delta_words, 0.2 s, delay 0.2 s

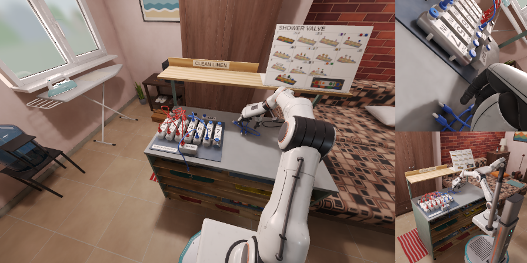R 353 604 696, 18 96 20, -93 10 34, 47, tips 21 19 175, 21 112 175, 9 62 105, -14 57 94, -31 55 84. Base. Head 14 43. Camera 1541, 0 69 73, 100 0 0

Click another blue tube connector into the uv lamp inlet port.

R left 6 down 30 away 2 tipnear 1 ccw 4 tipright 2 close 2t500502499i500500500m500500500r500500501l501500500 B500500500
